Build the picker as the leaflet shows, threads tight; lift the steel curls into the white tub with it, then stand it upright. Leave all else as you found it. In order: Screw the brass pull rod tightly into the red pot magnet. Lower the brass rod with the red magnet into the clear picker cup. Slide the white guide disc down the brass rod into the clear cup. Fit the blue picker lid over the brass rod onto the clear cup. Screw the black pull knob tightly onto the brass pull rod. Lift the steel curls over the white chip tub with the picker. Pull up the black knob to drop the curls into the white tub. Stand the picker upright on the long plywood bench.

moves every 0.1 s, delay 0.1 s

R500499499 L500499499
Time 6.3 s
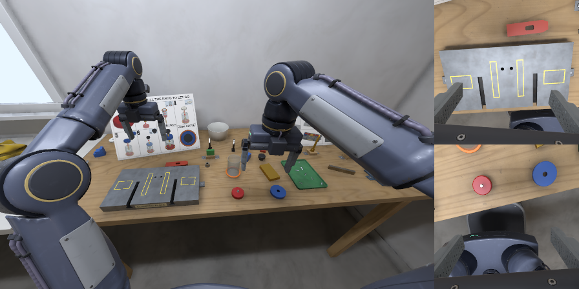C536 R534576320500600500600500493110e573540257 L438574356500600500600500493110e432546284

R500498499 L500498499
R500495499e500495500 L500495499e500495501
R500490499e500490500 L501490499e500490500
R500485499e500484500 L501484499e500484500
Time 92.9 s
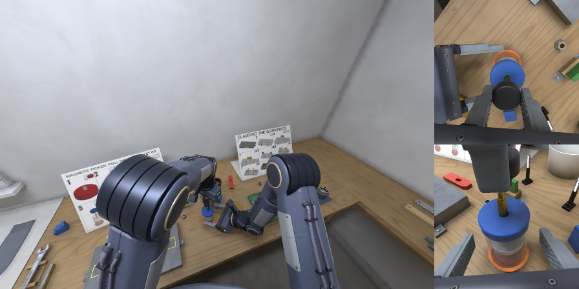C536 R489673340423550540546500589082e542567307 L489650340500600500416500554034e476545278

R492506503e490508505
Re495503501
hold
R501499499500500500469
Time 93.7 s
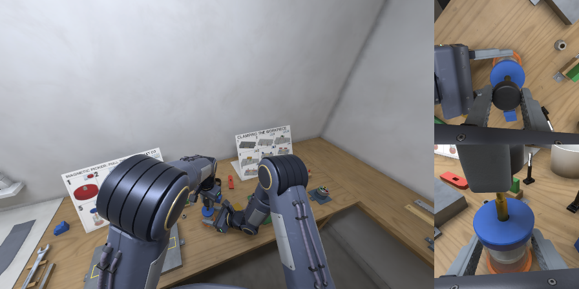C536 R487675341423550540546500589057e539568308 L489650340500600500416500554034e476545278

hold
hold
R500500499500500500492
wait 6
L500501500
L499503500
L499504500
L499505499
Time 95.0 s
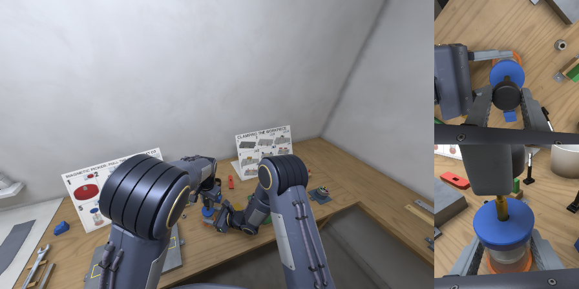C536 R487675341423550540546500589056e539568309 L489651341500600500416500554034e476546279

L500505499
L500505499
L500504499
L500504499500504500500
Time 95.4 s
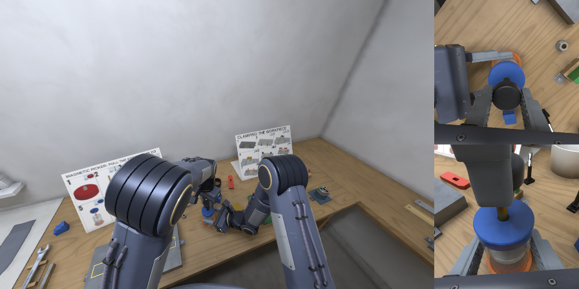C536 R487675341423550540546500589056e539568309 L489653341500600500416500554034e477546280

L500503499500525500500
L500503499500548500500
L500503499500560500500
L500503499500564500500
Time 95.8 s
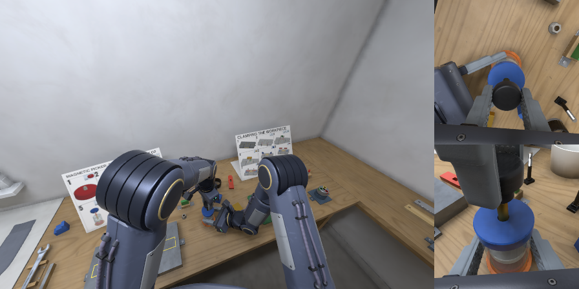C536 R487675341423550540546500589056e539569309 L489654341500600500456500590034e471545283

L500503499500565500500
L500503499500564500500
L500503499500564500500
L500503499500563500500
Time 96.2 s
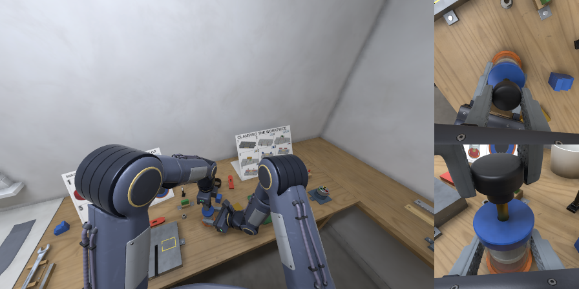C536 R487675341423550540546500589056e539569309 L489654341500600500543500590034e461545286

L500503499501564500500
L500503499501564500500
L500503499500565501500
L501503499500565501500
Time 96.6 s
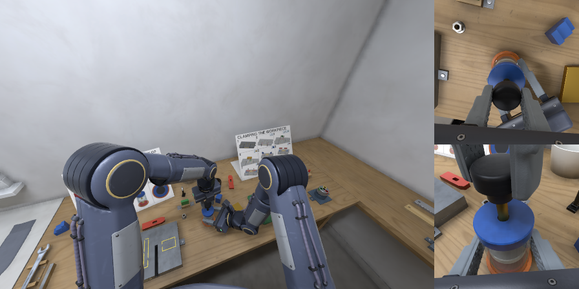C536 R487675341423550540546500589056e539569309 L489654341500600500597500523034e454546290

L500503499500565500500
L500503499500563500500
L500503499500563500500
L500503499500564501500
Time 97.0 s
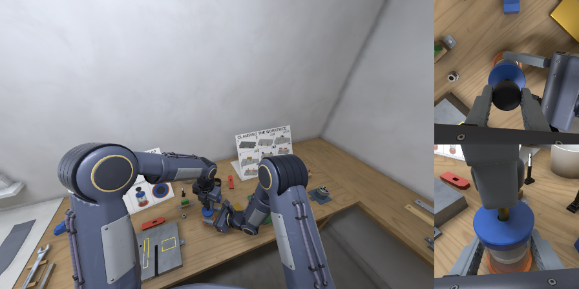C536 R487675341423550540546500589056e539568309 L489654341500600500578500438034e447548293

L500503499500564501500
L500503499500565501500
L500503499500564500500
L500503499500565500500
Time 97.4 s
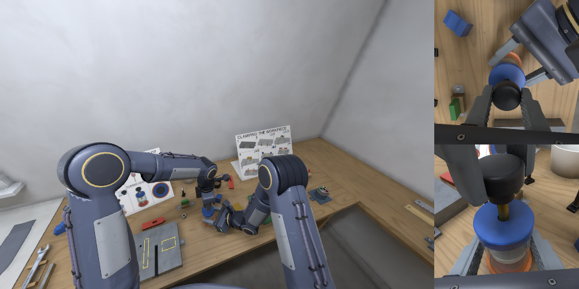C536 R487675341423550540546500589056e539568309 L489654341500600500501500400034e441551297

L500503499501564500500
L500503499501564500500
L500503499500564500500
L500503499500564500500
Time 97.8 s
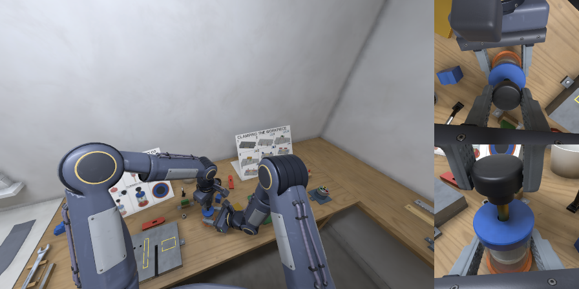C536 R487675341423550540546500589056e539568309 L489654341500600500422500437034e436554300

L500503499501564500500
L500503498501563500500
L500503499500565500500
L500503499500559500500
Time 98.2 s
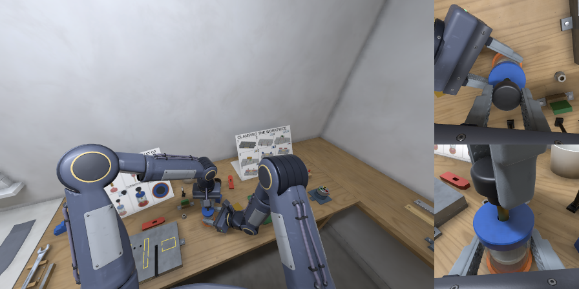C536 R487675341423550540546500589056e539568309 L489654341500600501402500521034e431558303

L499503499500540500500
hold
hold
hold
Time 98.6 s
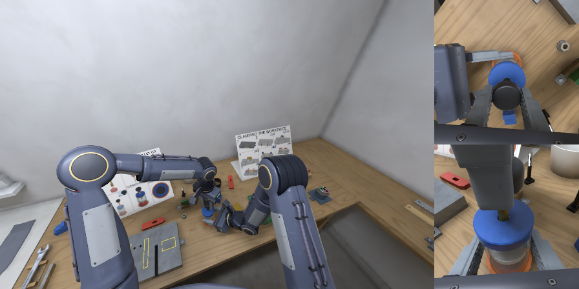C536 R487675341423550540546500589056e539568309 L489654340500600501415500553034e429560304

L500499499
hold
hold
hold
L500499499500500500511
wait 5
L500500499500491500500
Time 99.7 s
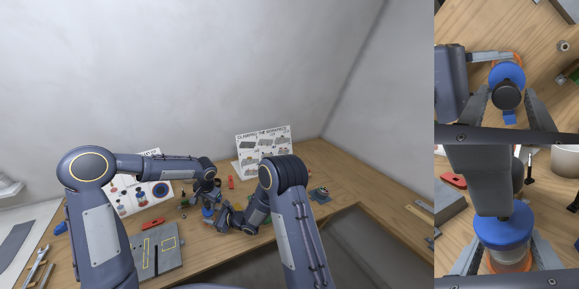C536 R487675341423550540546500589056e539568309 L489654340500600500415500553045e429560304

L500502499500469500500
L499502499500449500500
L500501499500439500500
L500500499500438500500
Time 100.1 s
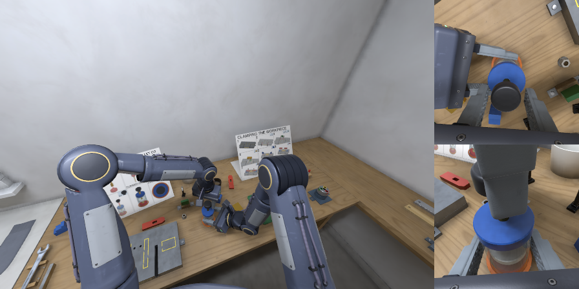C536 R487675341423550540546500589056e539568309 L489654341500600500400500507045e432557302

L500499499500437500500
L500499499500438500500
L500499499500438500500
L500499499500437500500
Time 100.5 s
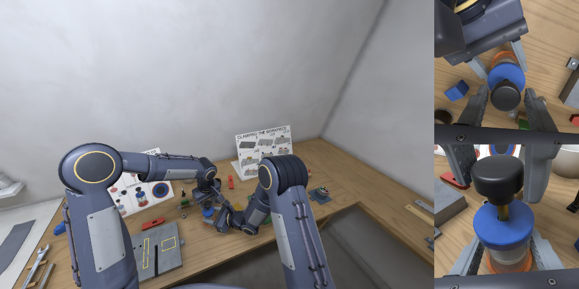C536 R487675341423550540546500589056e539568309 L489654341500600500431500428045e438553299

L500499499501437500500
L501499499501437500500
L500499499500438500500
L500499499500438499500
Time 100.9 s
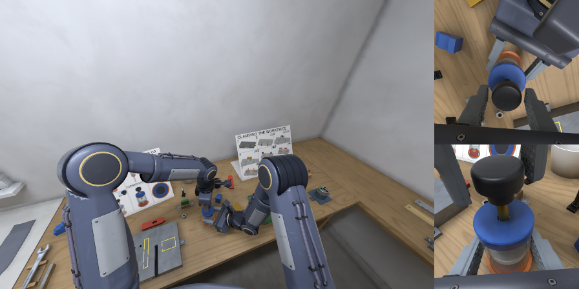C536 R487675341423550540546500589056e539568309 L489654340500600501513501401045e443550296

L500499499500438499500
L500499499500437500500
L500499499500438500500
L500499499500439500500
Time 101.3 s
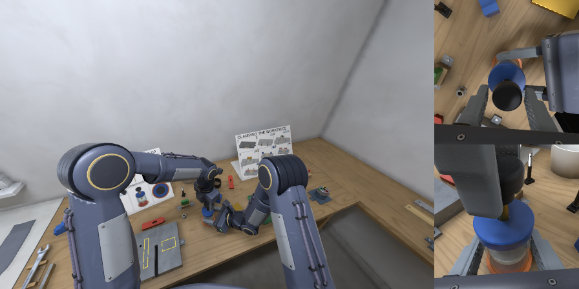C536 R487675341423550540546500589056e539568309 L489654341500600501585500448045e449548292

R500500499500500500500 L500499499500439500500
L500499499500437500500
L500500499500438499500
L500500499500439499500
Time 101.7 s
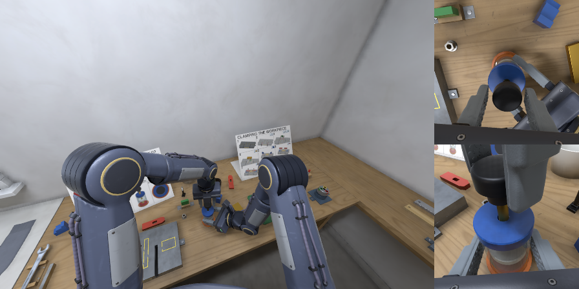C536 R487675341423550540546500589056e539569309 L489654341500600500594500533045e455546289

L500499499500439500500
L500499499500448500460
L500499499501470500460
L500499499501490500460
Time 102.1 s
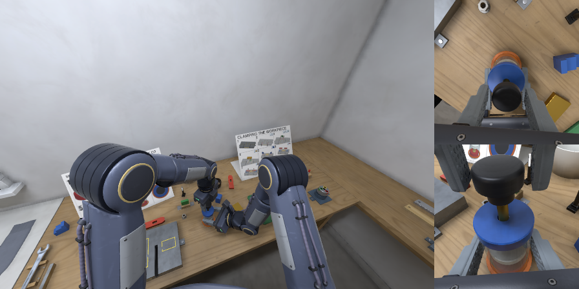C536 R487675341423550540546500589056e539569309 L489654341500600500543500590045e461545286

L500499499500499500500
L500500499500500500460
hold
L500500499500510500500
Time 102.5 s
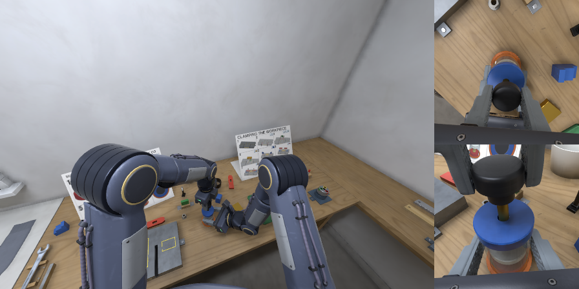C536 R487675341423550540546500589056e539569309 L489654341500600501540499592034e461545286

L500501499500532500500
L500502499500552500500
L500503499500561501500
L500503498500563501500
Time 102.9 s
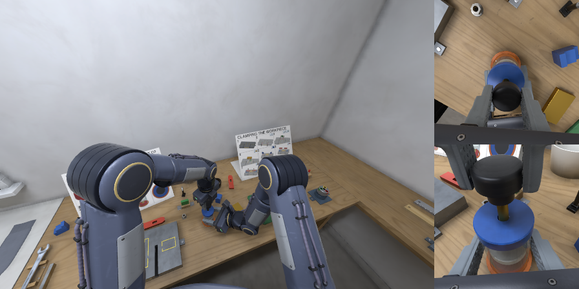C536 R487675341423550540546500589056e539569309 L489654341500600501579499561034e456546289

L499503498500563501500
L499503498499564501500
L499503498499564501500
L499503498500563501500
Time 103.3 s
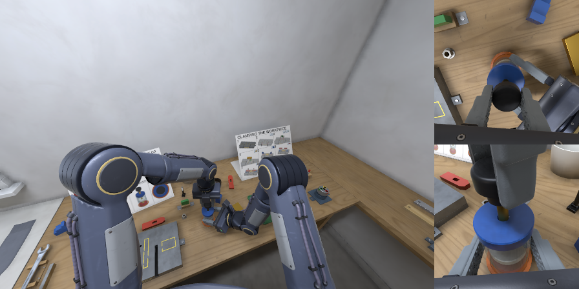C536 R487675341423550540546500589056e539569309 L489654341501600501597499477034e449547292

L499503498500562501500
L499503499500563502500
L499503499500562502500
L498503499501564501500
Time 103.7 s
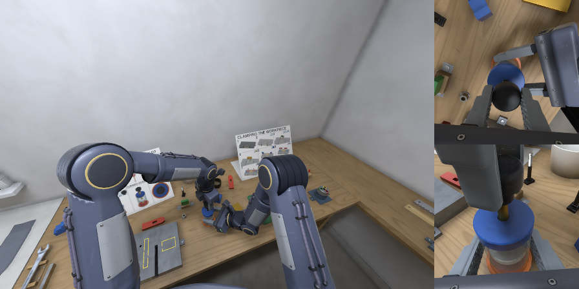C536 R487675341423550540546500589056e539569309 L489654341500600500545500411034e444550296

L498503499501564500500
L499503499501563501500
L499504499501563501500
L499503499501563500500
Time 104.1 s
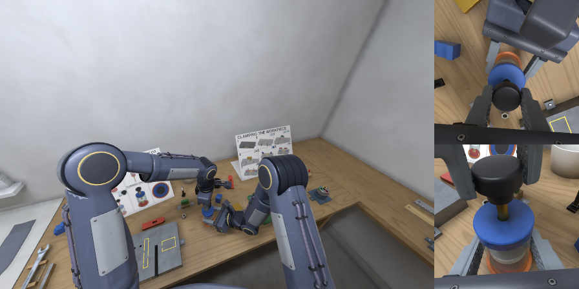C536 R487675341423549540546500589056e539569309 L489654340500600500459500409034e438553299

L499503499500563500500
L499503499500563500500
L500503500500563500500
L500503500500563500500
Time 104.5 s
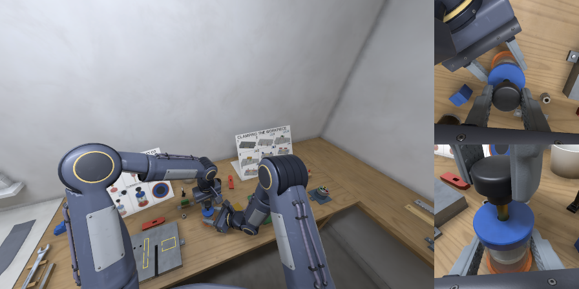C536 R487675341423549540546500589056e539569309 L489654340500600500403500474034e433556302

L500503500500563500500
L500503499500554499500
L500503499500532499500
hold
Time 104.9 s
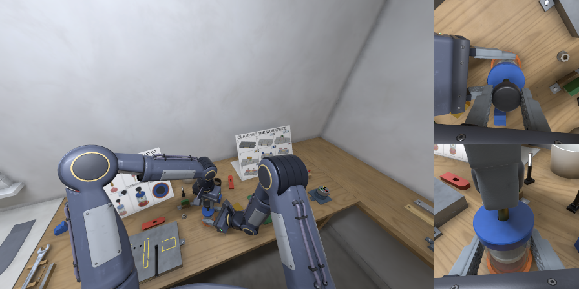C536 R488675341423549540546500589056e539569309 L489654341500600500413500550034e429560305

hold
L500499499500500500500
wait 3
L500499499500500500511
hold
hold
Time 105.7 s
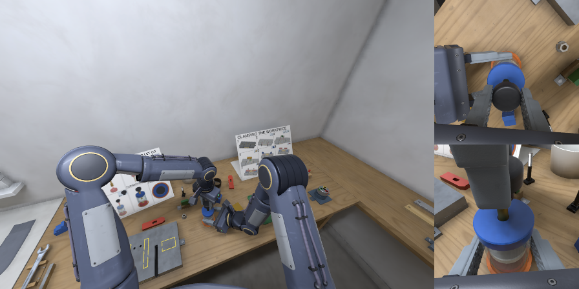C536 R487675341423549540546500589056e539569309 L489654340500600500416500554034e429560304

hold
hold
L501500499
hold
L501501499500485500500
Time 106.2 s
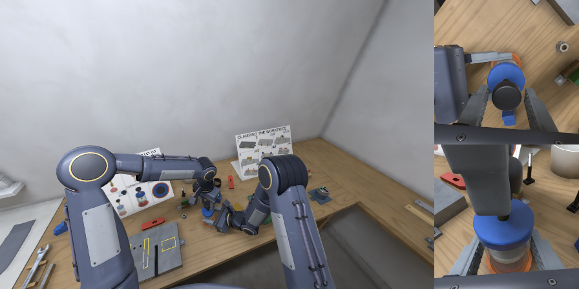C536 R488675341423549540546500589056e539569309 L489654340500600500416500554045e429560305

L500502499501461500500
L500502499501444500500
L501501499500438500500
L501500499500438499500
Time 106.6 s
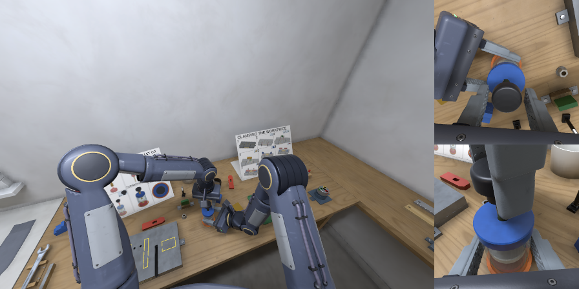C536 R487675341423549540546500589056e539569309 L489655340500600500401500488045e433557302

L500499500500438499500
L500498499500437500500
L500499499500437500500
L500499499500439500500
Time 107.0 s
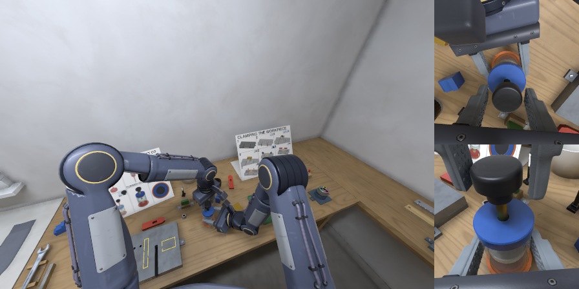C536 R487675341423549540546500589056e539569309 L489655340500600500446500416045e438553299

L500499499500439500500
L500499499500438500500
L500499499500438500500
L500499499500438500500
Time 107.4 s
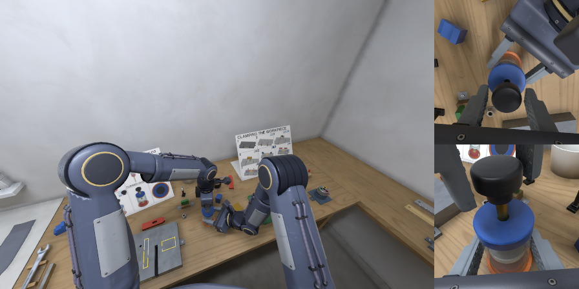C536 R487675341423549540546500589056e539569309 L489654340500600500531500405045e443550296

L500499499500438500500
L500499499500439500500
L500499499501439500500
L500499499501439500500
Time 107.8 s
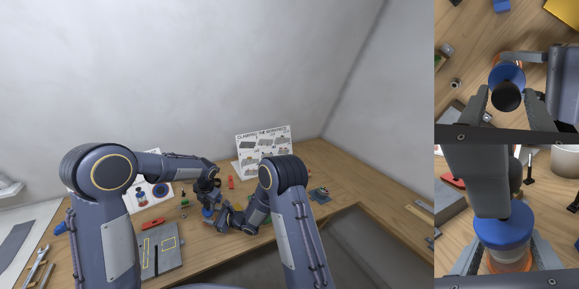C536 R487675341423549540546500589056e539569309 L489654341500600501593500464045e449548292

L500499499500439500500
L500499499500438499500
L500499499500438499500
L500499499500439500500
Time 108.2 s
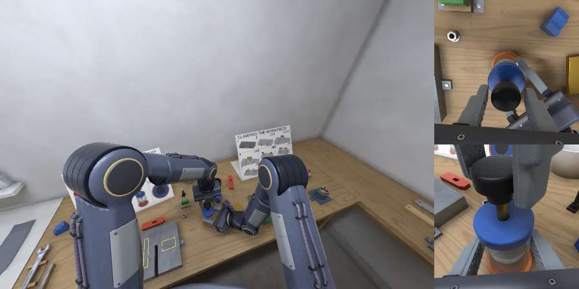C536 R487675341423549540546500589056e539569309 L489654340500600500587500549045e456546289

L500499499500439500460
L500499499500453500460
L500499499500477500460
L500500499500494500500
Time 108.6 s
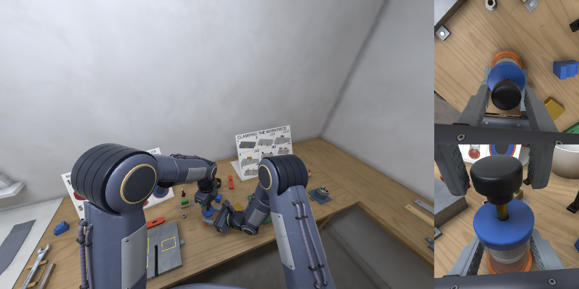C536 R487675341423549540546500589056e539569309 L489654341500600500541500591045e461545287

hold
L500500499501500500465
hold
L500500499500516500500
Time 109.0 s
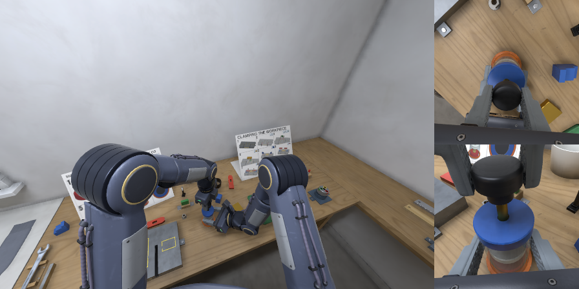C536 R487675341423549540546500589056e539569309 L489654340500600501540499592034e461545286

L500501499500540500500
L500502499500557501500
L499503499500562501500
L499503499500563501500
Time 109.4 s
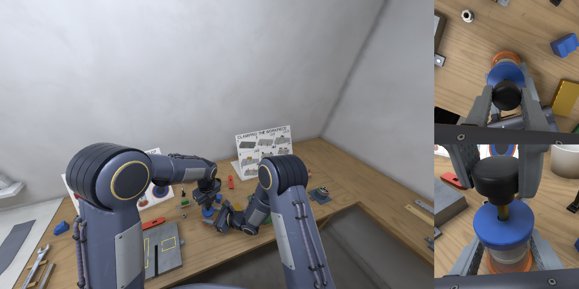C536 R487675341423549540546500589056e539569309 L489654341500600501589500546034e456546289

L499503499500563500500
L500503499499563501500
L500503499500563501500
L500503499500563501500
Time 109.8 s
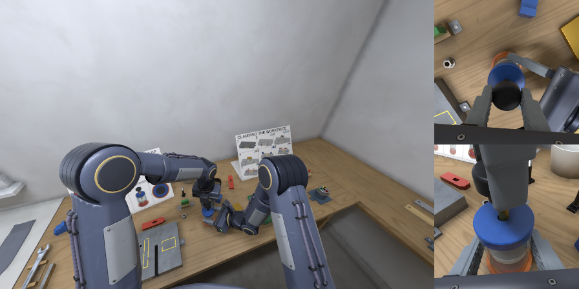C536 R488675341423549540546500589056e539569309 L489654341500600501592500461034e449548293

L499503499500563501500
L500503499500562501500
L500503499500563501500
L500503499501562501500
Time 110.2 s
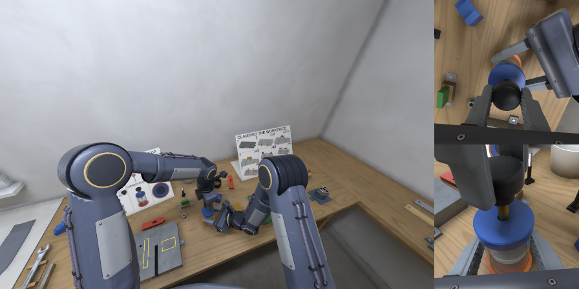C536 R488675341423550540546500589056e539569309 L489654341500600500528500404034e443550296

L500503499501563501500
L500503499501562500500
L500503499500563500500
L500503499500564500500
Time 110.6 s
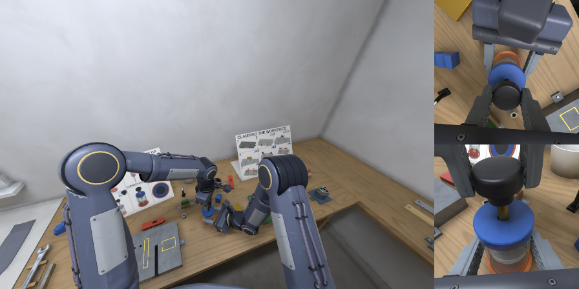C536 R488675341423550540546500589056e539569309 L489654341500600500444500417034e438553299

L500503499501563500500
L500503499501562500500
L500503498500562500500
L500503499500563500500
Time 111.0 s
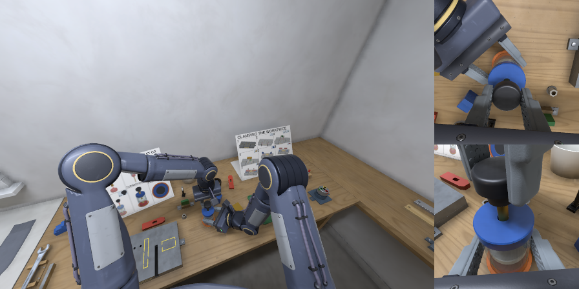C536 R487675341423550540546500589056e539569309 L489654341500600501400500492034e432557302

L499503499500562500500
L499503499500547500500
L499503499500524500500
hold
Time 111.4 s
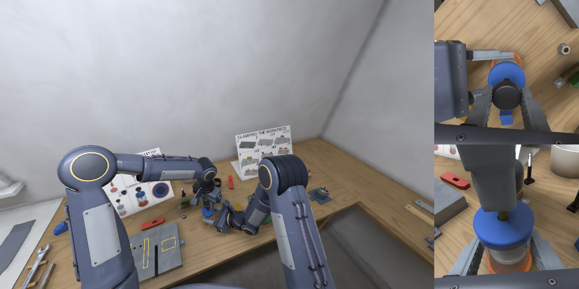C536 R488675341423549540546500589056e539569309 L489654341500600501415500553034e429560305

hold
L500499499
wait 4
L500500499500500500511
hold
hold
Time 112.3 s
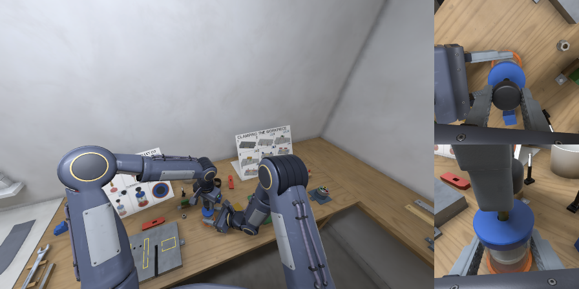C536 R488675341423549540546500589056e539569309 L489654341500600501416500554035e429560305

hold
L500500499500489500500
L500501499500466500500
L500502498500447500500
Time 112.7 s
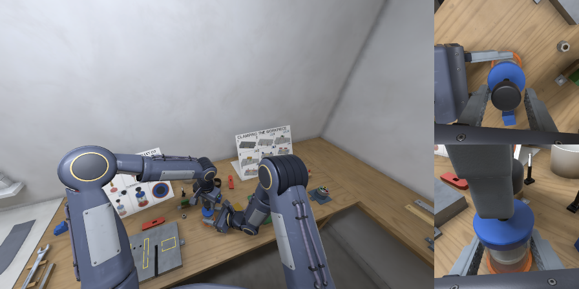C536 R488675341423549540546500589056e539569309 L489654341500600500410500544045e430559304

L500501499500439500500
L500499499500438500500
L500499499500437500500
L500499499500439500500
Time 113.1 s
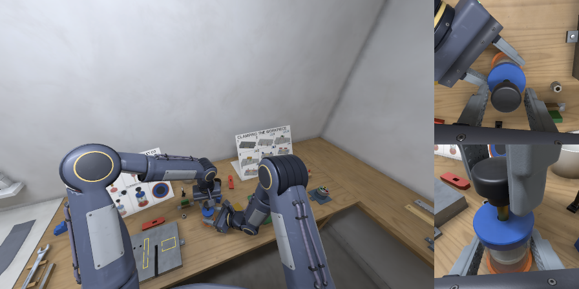C536 R487675341423549540546500589056e539569309 L489655340500600500408500461045e435555301

L500499499500439500500
L500499499501438500500
L500499499501437500500
L500499499500437500500
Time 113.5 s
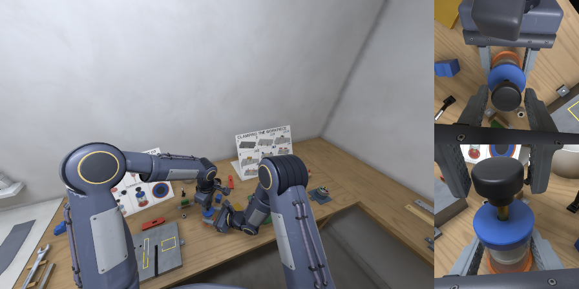C536 R487675341423549540546500589056e539569309 L489655340500600501472501404045e441551297

L500499499500438499500
L500499499500438499500
L500499499500438500500
L500499499500438500500
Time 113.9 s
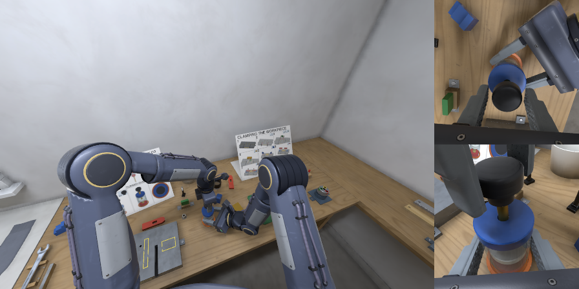C536 R487675341423549540546500589056e539569309 L489655340500600500556500417045e446549294

L501499499500437500500
L500499499500438500500
L500499499500438500500
L500499499500438499500
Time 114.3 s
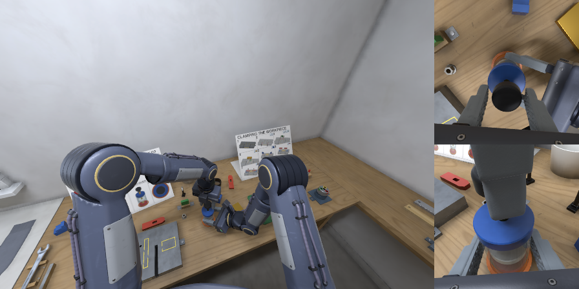C536 R487675341423549540546500589056e539569309 L489654341500600500600500491045e452547291

L500499499501437499500
L500499499500437500500
L500499499500438500500
L500499499500449500460
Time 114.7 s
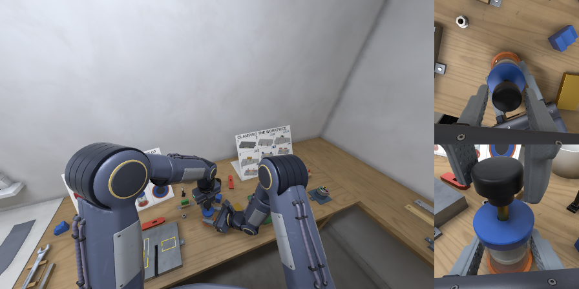C536 R487675341423549540546500589056e539569309 L489654341500600500570500572045e459546288

L500499499500473500460
L500499499500492500460
hold
hold
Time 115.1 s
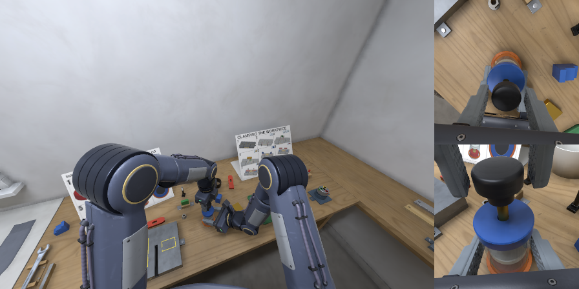C536 R487675341423549540546500589056e539569309 L489654341500600500540500592039e461545286

L500500499500500500490
L500500499500511500490
L500501499500534500490
L500502499500554500500
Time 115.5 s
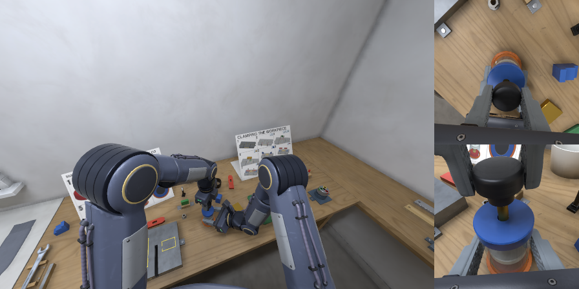C536 R487675341423549540546500589056e539569309 L489654341500600500550500587034e460545287

L500503499500563500500
L499503499500563500500
L499503499500563500500
L499503498500564501500
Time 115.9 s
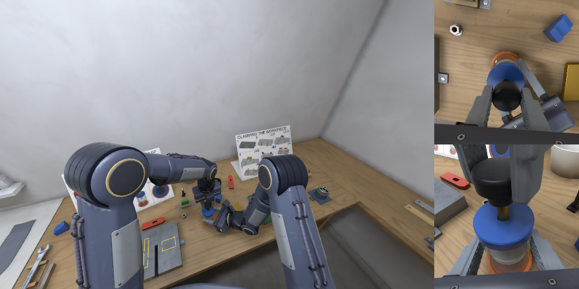C536 R487675341423549540546500589056e539569309 L489654341500600501598500519034e452547291

L499503498500562501500
L499503499500562501500
L499503499500563501500
L499503499500563501500
